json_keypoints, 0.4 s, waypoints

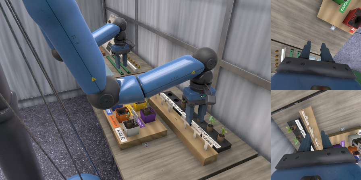R 504 -289 1002, 0 -1 -100, -98 19 0, 37. L 455 283 1000, 0 0 -100, -98 -17 0, 35. Base. Camera 64 -717 1457, 37 78 -50, 90 -44 -1
{"right": {"points": [504.0, -288.0, 1121.6, 531.5, -294.2, 1001.6, 475.9, -283.5, 1001.7]}, "left": {"points": [455.5, 283.8, 1120.0, 427.8, 278.6, 1000.1, 482.4, 288.2, 999.9]}, "base": [0.0, 0.0, 0.000]}

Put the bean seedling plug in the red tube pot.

{"right": {"points": [502.3, -289.7, 1122.0, 529.9, -295.7, 1002.0, 474.3, -285.1, 1002.0]}, "left": {"points": [453.8, 282.0, 1121.3, 426.3, 276.9, 1001.4, 480.9, 286.5, 1001.3]}, "base": [1.8, 18.3, 0.126]}
